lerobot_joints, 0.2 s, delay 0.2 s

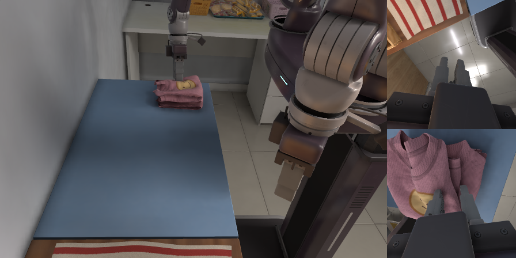R joints 36 62 7 98 24 25 -68, 373 -369 854, -4 24 -97, 15 -96 -24, 31. L joints 46 -6 36 127 0 24 -80, 221 352 1050, 0 0 -100, -57 -82 0, 15. Torso joints 806. Base. Camera 410 660 1391, -9 -79 -60, -100 5 7
{"right_j1.pos": 36.1, "right_j2.pos": 62.2, "right_j3.pos": 6.9, "right_j4.pos": 97.9, "right_j5.pos": 24.3, "right_j6.pos": 24.9, "right_j7.pos": -68.3, "right_grip.pos": 33, "left_j1.pos": 45.6, "left_j2.pos": -6.3, "left_j3.pos": 35.6, "left_j4.pos": 127.2, "left_j5.pos": -0.2, "left_j6.pos": 23.7, "left_j7.pos": -80.1, "left_grip.pos": 16, "t1.pos": 805.7, "forward.pos": 0.0, "left.pos": 0.0, "turn_left.pos": 0.0}

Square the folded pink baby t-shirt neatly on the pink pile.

{"right_j1.pos": 36.1, "right_j2.pos": 63.9, "right_j3.pos": 7.2, "right_j4.pos": 96.5, "right_j5.pos": 24.9, "right_j6.pos": 24.2, "right_j7.pos": -69.0, "right_grip.pos": 33, "left_j1.pos": 45.6, "left_j2.pos": -6.3, "left_j3.pos": 35.6, "left_j4.pos": 127.2, "left_j5.pos": -0.2, "left_j6.pos": 23.7, "left_j7.pos": -80.1, "left_grip.pos": 16, "t1.pos": 805.7, "forward.pos": 0.0, "left.pos": 0.0, "turn_left.pos": 0.0}
